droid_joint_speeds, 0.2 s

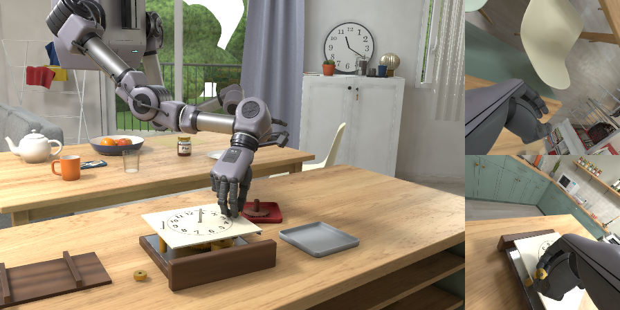R joints 46 6 42 -32 -92 98, 607 -438 943, 1 0 -100, -20 -98 -1, 17, tips 15 30 124, 22 61 125, 5 62 126, -12 42 56, -28 40 51. L joints 4 4 111 154 69 34, 558 307 999, 84 55 4, -3 -2 100, 17, tips 15 -31 124, 22 -62 125, 5 -63 125, -12 -63 121, -32 -64 109. Torso joints 537. Base. Camera 891 -1374 1301, -29 93 -23, 95 31 2

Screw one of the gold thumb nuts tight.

[0.04, 0.00, -0.09, -0.03, 0.02, 0.10, 0.98, 0.000, 0.000, 0.000, 0.000, 0.000, 0.000, 0.000, 0.000, 0.000, 0.000, 0.000, 0.000, 0.000, 0.000, 0.000, 0.01, -0.01, -0.01, 0.00, 0.00, 0.00, 0.83, 0.000, 0.000, 0.000, 0.000, 0.000, 0.000, 0.000, 0.000, 0.000, 0.000, 0.000, 0.000, 0.000, 0.000, 0.000, 0.000, 0.000, 0.000, 0.00]
